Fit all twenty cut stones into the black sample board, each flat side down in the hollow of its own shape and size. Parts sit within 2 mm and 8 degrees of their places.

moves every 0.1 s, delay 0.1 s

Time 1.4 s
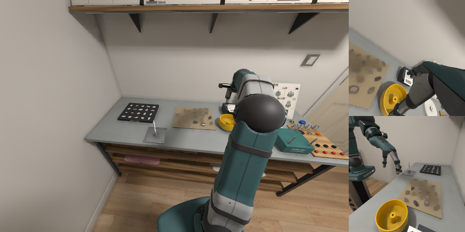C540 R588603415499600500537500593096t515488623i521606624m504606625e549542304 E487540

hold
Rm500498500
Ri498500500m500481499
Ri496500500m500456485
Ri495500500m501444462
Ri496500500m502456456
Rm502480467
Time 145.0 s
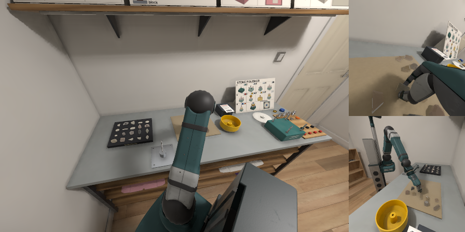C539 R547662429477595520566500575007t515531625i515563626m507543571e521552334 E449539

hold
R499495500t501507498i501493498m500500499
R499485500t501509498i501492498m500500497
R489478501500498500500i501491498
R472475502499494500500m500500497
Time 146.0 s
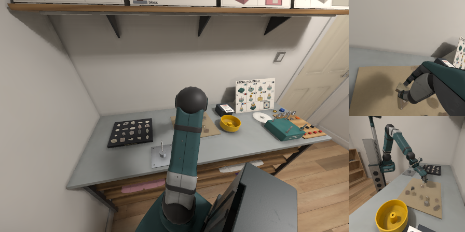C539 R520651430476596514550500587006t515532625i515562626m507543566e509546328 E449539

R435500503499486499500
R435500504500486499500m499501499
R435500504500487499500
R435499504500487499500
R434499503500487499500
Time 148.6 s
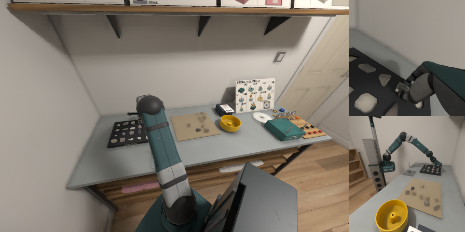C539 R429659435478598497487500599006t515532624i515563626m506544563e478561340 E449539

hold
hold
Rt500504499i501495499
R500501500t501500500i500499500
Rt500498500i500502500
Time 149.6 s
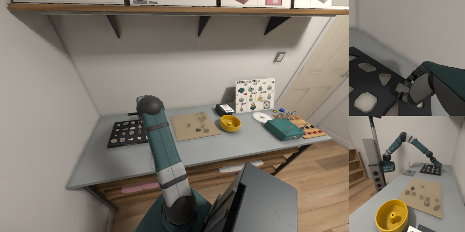C539 R429659435478598497487500599013t515527624i515567626m506544563e477561340 E449539

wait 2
R501494500
R502485500
R512481499500501500500i500499500m500500503
R529482498500503498500m500499504
R545487497500503497500i500498499m500499508
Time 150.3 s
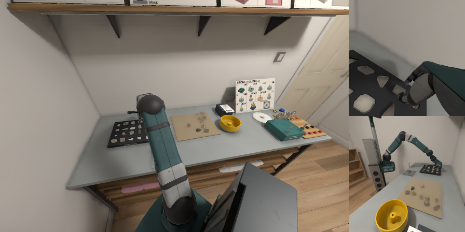C539 R431654435479598497488500599014t515527624i514569626m506544563e479558338 E449539

R555492496500504497500
R558497496500505496500
R560499496500505496500i500499500m500501503
R561500496500505496500m500500502
R561500496500506496500m500500502
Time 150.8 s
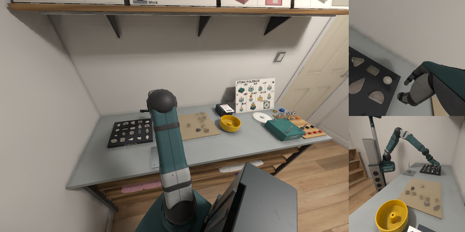C539 R460651432484599500496500600013t515527624i515568625m506543571e490550333 E449539

R562500496500506496500m500500502
R562500496499506496500
R562500496499506496500
R561500496499506496500
R562500496500506496500
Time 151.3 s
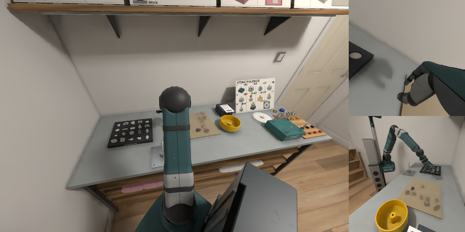C539 R495651429492600500509500600013t515527624i515567625m506543574e503546328 E449539

R563501496500506496500
R560503495499506496500
R555506496499506496500
R543509497499504497500
R528513498500502498500
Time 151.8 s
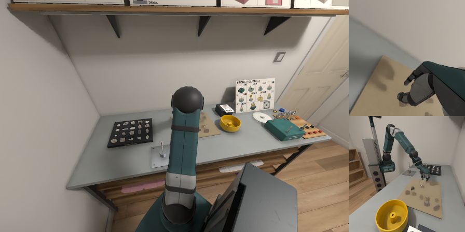C539 R525652427498600500520500598013t515527624i515567625m506543574e512547329 E449539

R516512499500501499500
R507506499
hold
hold
hold
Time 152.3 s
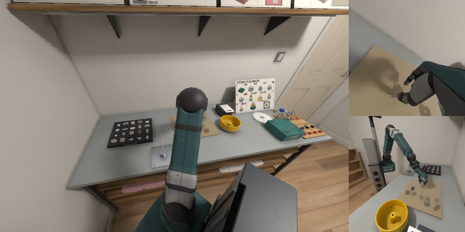C539 R531656426500600500521500598013t515527624i515567625m506543574e514548330 E449539

R497500496t500505500i500495500
R493501491500499500500
R489504487500498500500t500505500i500495500
R488508487500498500500t500504500i501494500
R491513491t500504500i501495500
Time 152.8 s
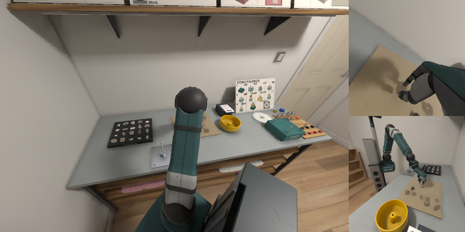C539 R527657422500600500519500598005t515532624i515562626m506543574e512547329 E449539

R497515497t500504500i501494500
R506510498500501500500t500504500i501494500
R514504497500503500500t500505500i500495500
R517500498500504500500t500505500i501494500
R518500500500504500500t500505500
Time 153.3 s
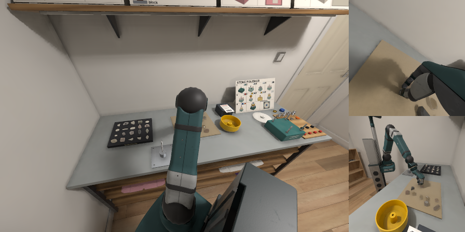C539 R531662420500600500522500597000t515539625i516554626m506543574e514548330 E449539

R518500503500503500500t500501499i500498499
R518499506500503500500t500503499i500496499m500500499
R516500509500502500500t500504499i500496499m500500498
R514501511500502500500t500504499m500500497
R512500513i501496499
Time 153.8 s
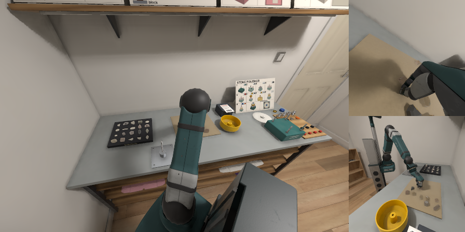C539 R539662424500600500527500596000t515540625i517552626m506543572e517550332 E449539

R510499515
R506500517m500500499
R503500517
R501500515
R500498512
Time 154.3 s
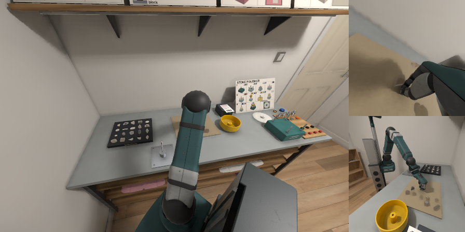C539 R542662432500600499528501596000t515540624i517551626m506543570e519555337 E449539

R500490506500499499500
R499483502500497498500
R498485501499491494500
R497493502498484489500
R496498503499479485500
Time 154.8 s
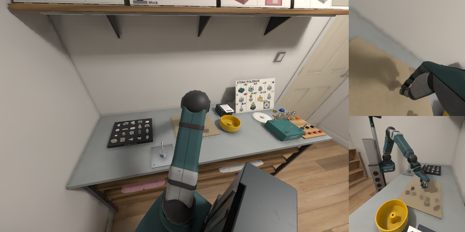C539 R542657434507600499518500598000t515540624i517551626m506543570e518554336 E449539

R495499502500477483500
R494500501501477482500
R494500501502478482500
R495501501504479481500
R495501500506480481500
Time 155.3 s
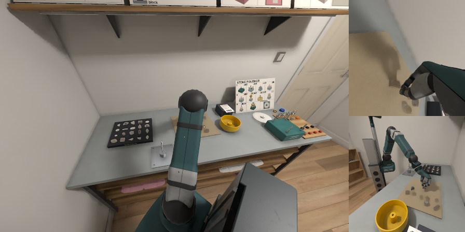C539 R541656436540591512472500596000t515540624i517551626m506543570e515552335 E449539

R495502500507483482500
R496502500507487485500
R498501500504493492500
hold
hold
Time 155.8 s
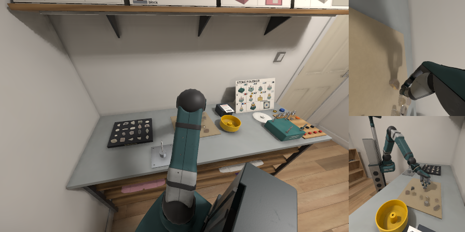C539 R539656437555579529454500589000t515540624i517551626m506543570e514552335 E449539

R500500501497504506500
R500499501495509512500t500498500i499503500m500500501
R500499501494514516500t500487500i498514501m500500503
R500499501493517518500t500480500i498519500m500500504
R500499502494518518500i498521500
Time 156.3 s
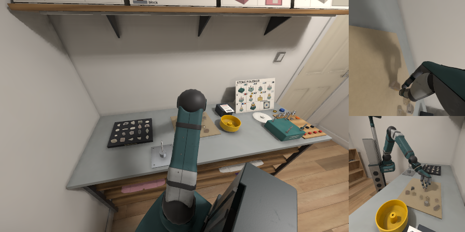C539 R539657436540591512472500596006t515531625i516561627m506543573e515553336 E449539

R501500502496519517500i499514499
R501500501498520517500
R500500500499521517500i500502499
R500501500500521516500
R501502499501521515500
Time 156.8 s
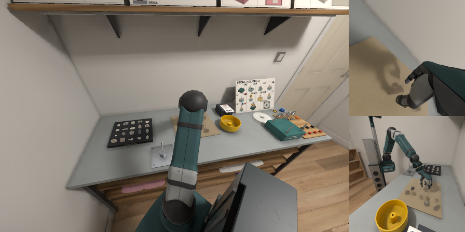C539 R538657436511599499510500600024t515520624i515574625m506543574e516554337 E449539

R502503499503519513500
R501504499503516511500
R500509499502510507500
R500513499
R500509500
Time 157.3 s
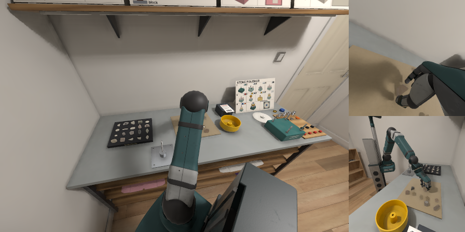C539 R538661436494600502533500594024t515519624i515574625m506543574e517555338 E449539

R500503500500500500500
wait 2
Rt500506500i500496500
hold
R500500500t500506500i500496500
Rt500505500i500496500
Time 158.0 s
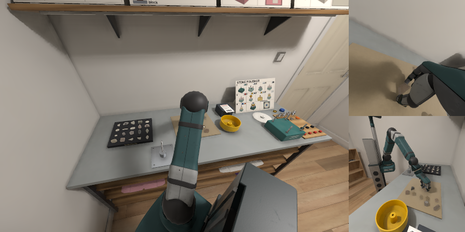C539 R538662436494600502533500594019t515523625i515572625m506543574e517556339 E449539

Rt500502500i500498500
Rm500500498
Rt500501499
Rm500500497
Rt500503499i500496499
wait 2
R499489500t500504500i501497500m500500499
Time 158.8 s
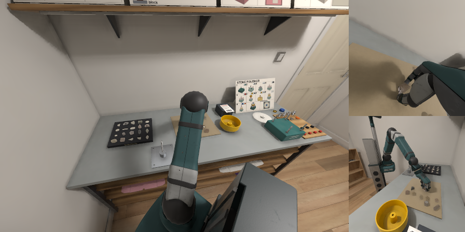C539 R538662436494600502533500594017t515525624i515570625m506543571e517556339 E449539

R495479500500499500500
R479475499500496500500m500500499
R461478497500493500500i500496499
R447485496500490499500m500500499
R439492496500488499500
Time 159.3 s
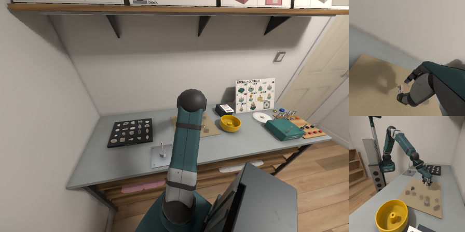C539 R526652435494600502526500597017t515525625i515570625m506543570e511550333 E449539

R434497496499487499500
R433499496499487499500
R433500495500487500500
R432500495500487500500
R432500495500486499500
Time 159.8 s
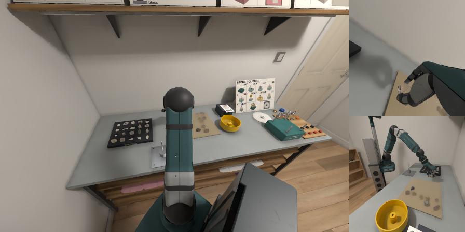C539 R495651433495600500504500600017t515525625i515570625m506543569e502548331 E449539

R433500495500486499500
R433500495500487500500
R432500495500488500500
R432500495500488500500
R433500495500487500500
